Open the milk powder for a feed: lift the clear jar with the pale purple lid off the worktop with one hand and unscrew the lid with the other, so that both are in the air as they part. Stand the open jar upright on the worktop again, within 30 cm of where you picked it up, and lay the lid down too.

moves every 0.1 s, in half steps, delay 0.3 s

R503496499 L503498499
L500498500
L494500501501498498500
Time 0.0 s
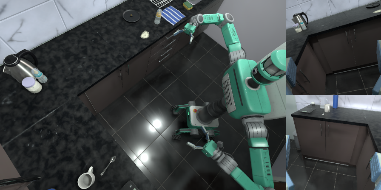C566 R591710461441514420422515561116e701723533 L594715288432511572573507568116e699740207

L483502503502496497500
L471508507505494496500
L460512510506494494500
L450518507507490493500
L443522506508488491500
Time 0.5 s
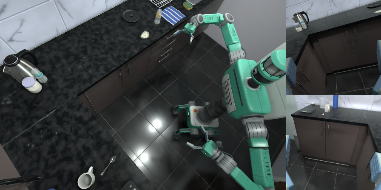C566 R592710461441514420422515561116e701723533 L593716288431511571572505569116e698738207

L440530504508488491500e458432509
Re500496500 L438534500507486493500e456418512
L438534493505486496500e458410520
L443536484504488498500e457406529
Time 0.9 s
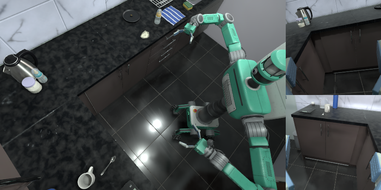C566 R591710461441514421422515561116e701723533 L584720290428511568569499573116e691728207

L450536474503488499500e459400533
L458528465499492502500e461396541
L468522457498494503500e464396548
R503498499 L479514455496498502500e466400555
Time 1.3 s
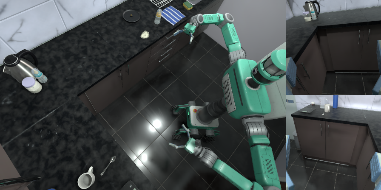C566 R591710461441514420422516561116e701723533 L569728289422511561561492579116e682710211

L491506451496502502500e471408558
L500496450493504503500e476416561
L509488451492506502500e481422562
L514480454491508499500e484430561
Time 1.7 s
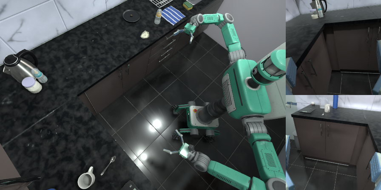C566 R591710461441514420422515561116e701723533 L562734282419511558558493581116e675689220

L519476457492510497500e487440556
L521476464493510496500e490452551
L523476469493508496500e492462545
L518478476495506497500e495470537
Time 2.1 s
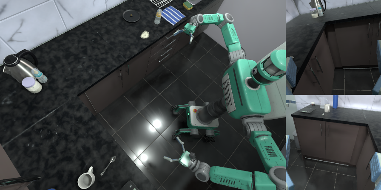C566 R591710461441514420422515561116e701723533 L563732271422513561562498579116e672673233

L514482483497504498500e495480526
L509488489e496490514
L506492494498502499500
hold
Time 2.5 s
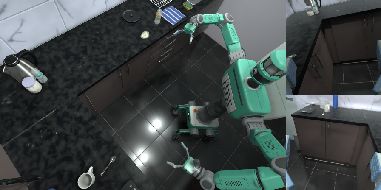C566 R591711461441514420422515561116e701723533 L566728264426518565566500575116e671664242

L502498501500500500500
hold
L503498499
B502501499
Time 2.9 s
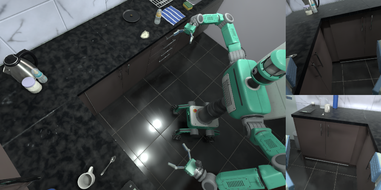C566 R591710461441514420422515561116e701723533 L568726263428520566567500574116e671662244

B507503496
B513506493
B518509490
B524512488
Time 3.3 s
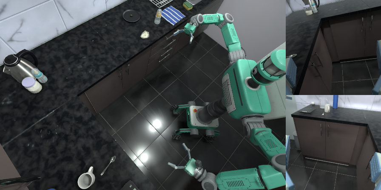C566 R591710461441514420422515561116e701723533 L568726263427520566567500574116e670662244

B529514485
B534516482
B539517479
B544519477
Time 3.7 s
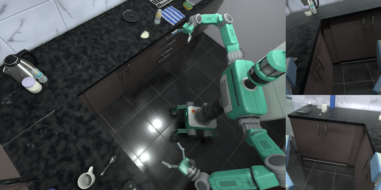C566 R588711462439514422423516562116e698723530 L559726264429520567569500573116e660662242

B548521474
B551524472
B555525470
B559526469
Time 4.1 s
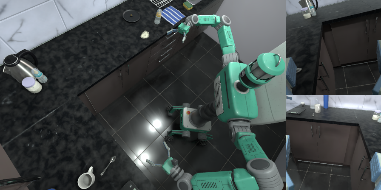C566 R576710462434514426427515567116e691723524 L535726266433520572573500568116e636662239

B562528468
B564529466
L501498498 B566529464
B568530464
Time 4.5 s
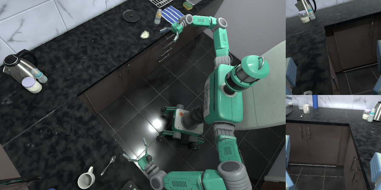C566 R561710464428514432434515573116e681723516 L504726272440520577579500561116e602662237

B569531464
B570531463
B570530463
B570531463
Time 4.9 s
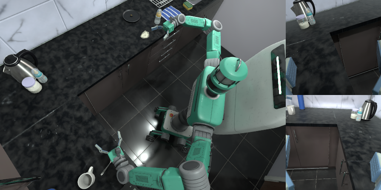C566 R546710467422514439440515579116e668723507 L471727282447520582584500554116e561662238

B569531463
B568530464
B567529464
B564528466
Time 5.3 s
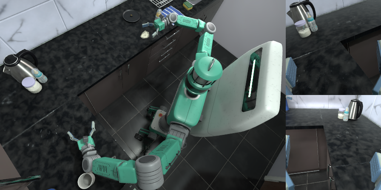C566 R527710473416514447449515585116e653723500 L433727297456520588589500545116e517662243

B562528467
B559526469
B555525470
B551523472
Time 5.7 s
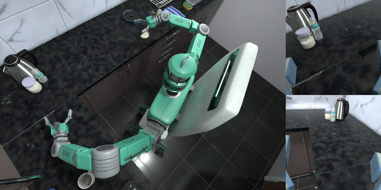C566 R507710482411514457460515590116e638723494 L393727318467520592594500534116e476662253

B548522474
B544520477
B539518479
B534516482
